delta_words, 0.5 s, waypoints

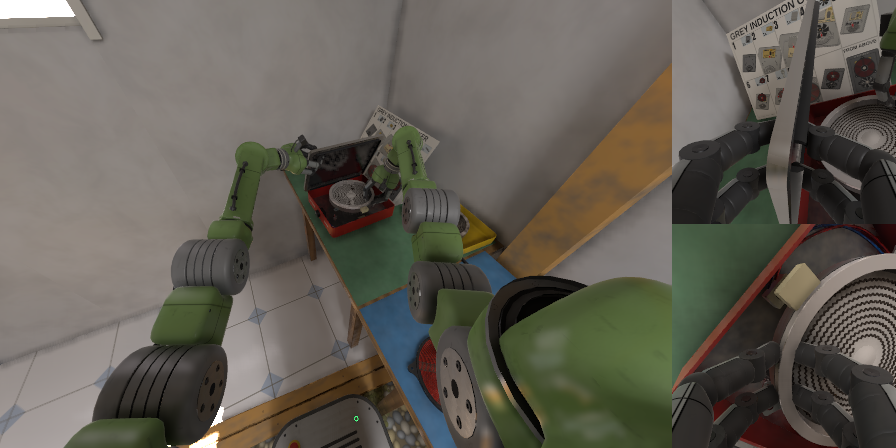R 141 557 676, -31 95 10, -89 -32 31, 4, tips 19 -8 146, 18 12 147, -18 10 147, -18 -10 146. L -67 398 700, 59 38 71, 53 49 -70, 1, tips 19 11 145, 18 -6 144, -18 -7 143, -18 10 144. Base. Head -20 46. Camera 647, 0 72 69, 100 0 0

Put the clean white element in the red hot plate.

R left 3 down 10 away 7 tipaway 1 ccw 1 tipleft 1 close 4t499521489i500463477m500465479r500535476 L right 1 up 1 near 1 tipaway 0 close 1t500486492i500513494m500515493r500478487 B500500500 E501500
